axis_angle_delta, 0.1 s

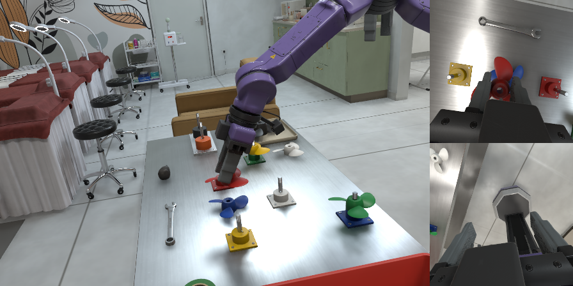R 417 78 1188, 0 0 -100, 0 -100 0, 94. L 494 670 975, 25 33 -91, 80 -60 0, 34. Camera -35 1147 1337, 70 -61 -37, -69 -72 -12

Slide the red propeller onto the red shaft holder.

right position: 0.0 0.0 0.0
left position: 3.3 -2.5 0.0; rotation: 0.00 0.00 1.00 12.0; gripper: 2.9
